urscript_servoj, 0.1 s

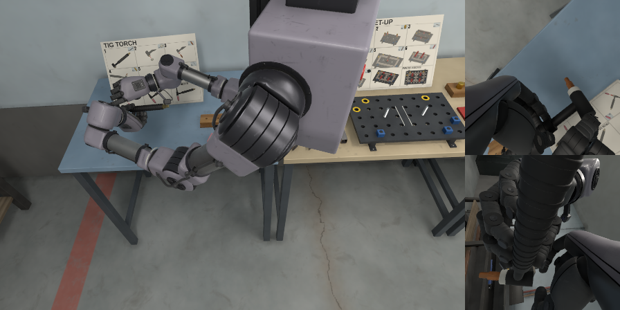R joints 23 -5 82 68 -49 -117, 683 -53 1114, 87 26 -42, -2 87 50, 10, tips 15 28 108, 22 63 110, 5 44 68, -12 41 61, -27 38 54. L joints 33 -8 61 -147 82 -69, 613 -59 1088, 28 -94 -20, 11 -17 98, 14, tips 16 -31 124, 22 -61 126, 5 -60 125, -12 -60 122, -30 -55 109. Torso joints 642. Base. Camera -70 531 1803, 29 -56 -78, -92 -38 -7
servoj([0.3992, -0.0958, 1.4366, 1.1946, -0.8493, -2.0482]) # right
rq_move(228) # right
set_thumb([0.015, 0.028, 0.108]) # right
set_index([0.022, 0.063, 0.110]) # right
set_middle([0.005, 0.044, 0.068]) # right
set_ring([-0.012, 0.041, 0.061]) # right
set_little([-0.027, 0.038, 0.054]) # right
servoj([0.5819, -0.1421, 1.0598, -2.5666, 1.4229, -1.2088]) # left
rq_move(217) # left
set_thumb([0.016, -0.031, 0.124]) # left
set_index([0.022, -0.061, 0.126]) # left
set_middle([0.005, -0.060, 0.125]) # left
set_ring([-0.012, -0.060, 0.122]) # left
set_little([-0.030, -0.055, 0.109]) # left
set_torso([0.642])
set_base([0.000, 0.000, 0.0000])

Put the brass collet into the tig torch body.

servoj([0.4004, -0.0942, 1.4842, 1.1581, -0.8677, -1.9884]) # right
rq_move(221) # right
set_thumb([0.015, 0.027, 0.108]) # right
set_index([0.023, 0.066, 0.110]) # right
set_middle([0.005, 0.044, 0.073]) # right
set_ring([-0.012, 0.040, 0.065]) # right
set_little([-0.027, 0.038, 0.059]) # right
servoj([0.5828, -0.1421, 1.0591, -2.5662, 1.4229, -1.2084]) # left
rq_move(255) # left
set_thumb([0.021, -0.068, 0.106]) # left
set_index([0.020, -0.038, 0.115]) # left
set_middle([0.005, -0.048, 0.119]) # left
set_ring([-0.013, -0.057, 0.121]) # left
set_base([0.000, 0.000, -0.0003])
